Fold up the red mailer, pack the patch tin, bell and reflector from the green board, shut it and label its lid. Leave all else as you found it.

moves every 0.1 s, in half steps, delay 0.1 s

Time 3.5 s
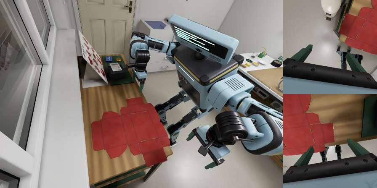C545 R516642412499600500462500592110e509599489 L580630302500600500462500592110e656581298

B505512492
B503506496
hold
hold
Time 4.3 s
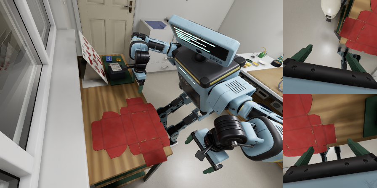C545 R515642411499600500463500593110e510599487 L577630299500600500463500593110e654581294

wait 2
R505502496499500498500
R513506494496502493500
R522508489494504487500
R529510485493506483500e499506498
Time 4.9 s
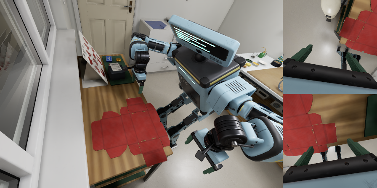C545 R516643410502600499464502593110e510599487 L577630299500600500463500593110e654581294

R538512480492508480500e499506498
R549512477488512474500e499514502
R557510473488514468500e498520501
R562506471487516462500e499518502
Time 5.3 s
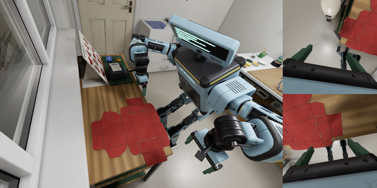C545 R525645406517598492471513595110e510602487 L578630299500600500463500593110e654581294

R569500467487520458500e499524502
R573492464488524453500e499528502
R576486461490528447500e499528502
R573476459492530440500e500532500
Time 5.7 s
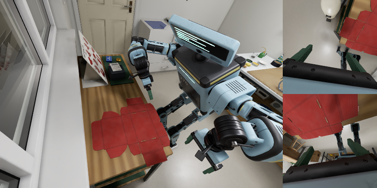C545 R540645399545587478492528596110e509607487 L577630299500600500463500593110e654581294

R570464456495534435500e501536502
R563456454498538432500e501538504
R550448452503540428500e502536506
R537440449508542422500e503538503
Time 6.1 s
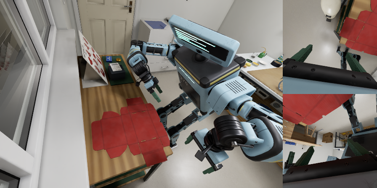C545 R557637388574552458535522591110e510616488 L577630299500600500463500593110e654581294

R521438446515544418500e504540501
R504440443520544415500e504538501
R487444441524544413500e505532496
R474452441529544414500e505528496
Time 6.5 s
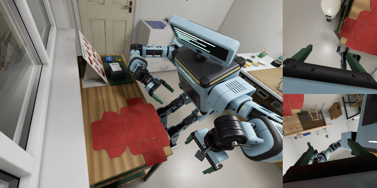C545 R561625377578516439563485577110e510621488 L577630299500600500463500593110e654581294

R465462439535542414500e505526490
R459478439539538413500e504518484
R459490439539536415500e502506479
R461504441545534420500e501500475
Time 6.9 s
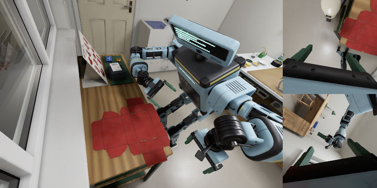C545 R553616362553489416548422540110e511626484 L577630299500600500463500593110e654581294

R469516445548530423500
R479526450549530427500
R489540457553530432500e501478462
R500552466554528438500e502476460
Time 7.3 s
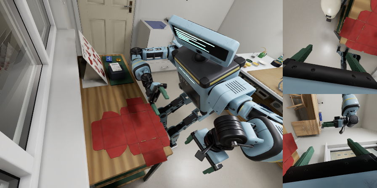C545 R547620350527500404499400499110e511623477 L577630299500600500463500593110e654581294

R510560478556528442500e502472460
R516566491555530448500e504470459
R520570504557530454500
R524570516557530460500
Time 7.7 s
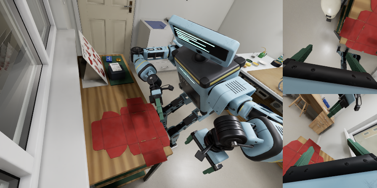C545 R549633346514529405458415468110e512618470 L577630299500600500463500593110e654581294

R528568529557530466500e508468464
R529566539556528471500e509464466
R529562548555528475500e511466466
R527556557553528482500e511470467
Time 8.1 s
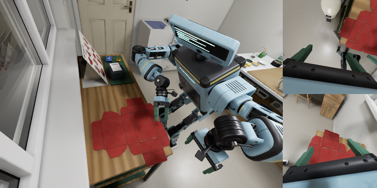C545 R555650354507568427426454450110e514610461 L577630299500600500463500593110e654581294

R525546561550528487500e510474472
R521538565548526492500e512474471
R519530563544522495500e513474473
R516524562541520498500
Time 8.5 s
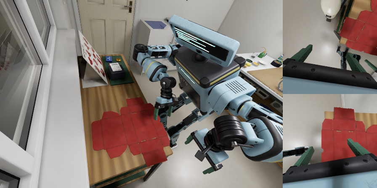C545 R560659366502588453414477454110e516606456 L577630299500600500463500593110e654581294

R516518560537518499500
R512512553532516501500
R510508547528514504500
R508504541524512503500
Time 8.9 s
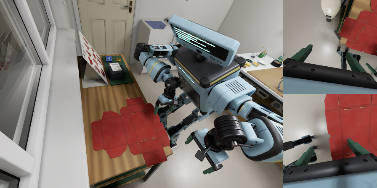C545 R564664380497598482407491464110e519601451 L577630299500600500463500593110e654581294

R506502534520510502500
R504502526516508504500
R501500518511504503500
R501500510506502500500
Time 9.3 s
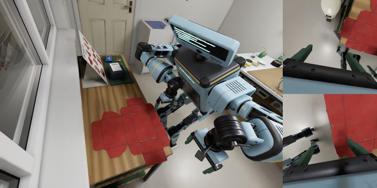C545 R565664387494600495405493469110e520600449 L577630299500600500463500593110e654581294

hold
hold
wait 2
L503502497500498500500
L506506492501496502500
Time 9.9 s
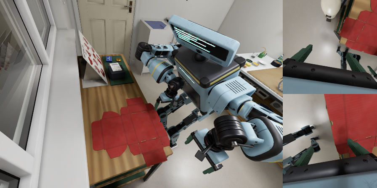C545 R565664388494600498405493469110e520600449 L577630299500600500463500593110e654581294

L507508489501494502500e512510498
L509510487502492501500e515508500
L511514486503488503500e516514499
L512518484503486503500e518524497
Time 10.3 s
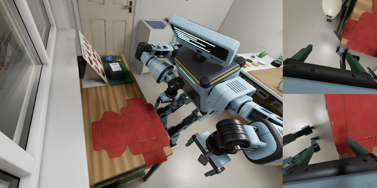C545 R565664388494600498405493469110e520599449 L579632297499600501459499591110e656583294

L514522483503488503500e520530496
L514526485506486505500e522532498
L511530486506486505500e520536496
L509534489506486505500e515542495
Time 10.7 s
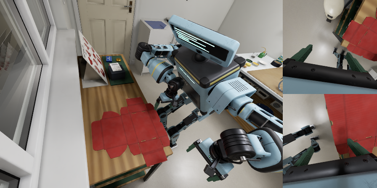C545 R565664388494600498405493469110e520599449 L582637293495600505448494585110e662592293

L506540492507486504500e515548495
L499542498510486505500e507546496
L493544504510486505500e507552496
L486548510508490506500
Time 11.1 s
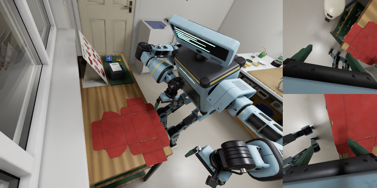C545 R565664388494600498405493469110e520599449 L583646292490599510440486579110e664603292

L480548516509492503500
L471546523509494503500e481574493
L463548530509496503500e474552495
L457542538507498504500e465546496
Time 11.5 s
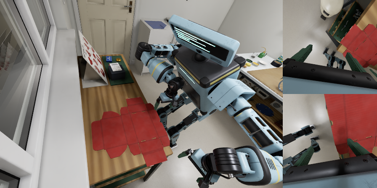C545 R565664388494600498405493469110e520600449 L578656296487598516436479574110e662614291

L452540548507502504500e457546496
L445534552506504505500e453546497
L442528557504506505500e441538499
L439524562501508504500e439530499
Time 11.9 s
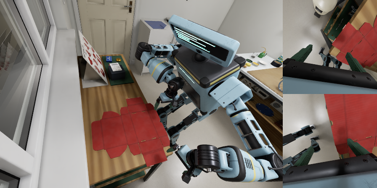C545 R565664388494600498405493469110e520600449 L566665308484596522438473574110e649626290

L440516564499510504500e434520501
L440510566497510503500e432514502
L442506565495512504500e428504503
L446502564493514504500e428496505
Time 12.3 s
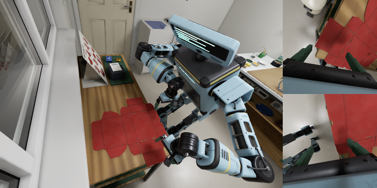C545 R565664388494600498405493469110e520599449 L554668320483596522444472578110e637629290

L449498561489514505500e431488506
L455496557487512504500e430486511
L460494554487512504500e434480511
L462494549487512504500e441474512
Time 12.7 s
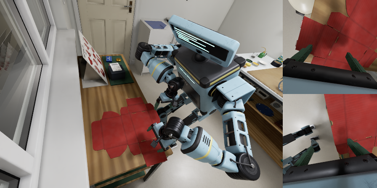C545 R565664388494600498405493469110e520599449 L543668334482597516453477585110e621627292

L466492541485510505500e445470512
L471490536485510505500e450470513
L476492532485510505500e456470513
L479492527487508504500e460468514
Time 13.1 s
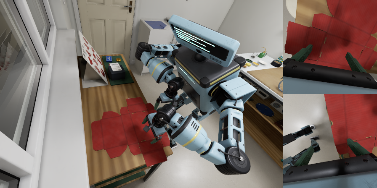C545 R565664388494600498405493469110e520600449 L536667344480598507461486591110e609621295

L481492520487506504500e468470512
L486494515487506504500e476476509
L489494512489506503500e476474511
L490494509490504503500e483478507
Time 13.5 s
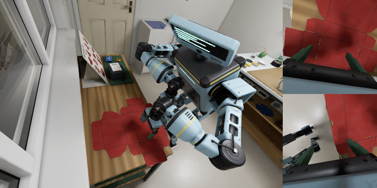C545 R565664388494600498405493469110e520599449 L532665348477597497467495594110e601615298

L492494509494502502500e487486506
L495496506496502501500e491490505
Le498494501
L498500501498500501500
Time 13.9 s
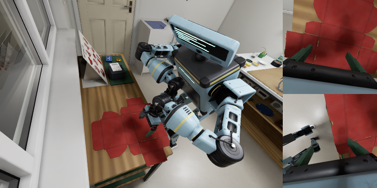C545 R565664388494600498405493469110e520599449 L530664350476597492469500595110e598611299

hold
hold
hold
R502508499500500500460 L498526501500502500484
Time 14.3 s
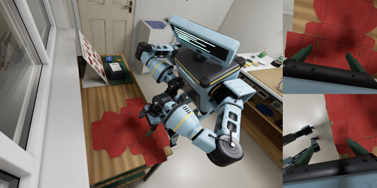C545 R565664388494600498405493469110e520599449 L530664350476597492469500595110e597610299

R506516500501500502460 L495554504500502500471
R504522501499500502460 L495562504
R502524499499500502460 L496554501501500502494
R500524500499500504460 L496544501
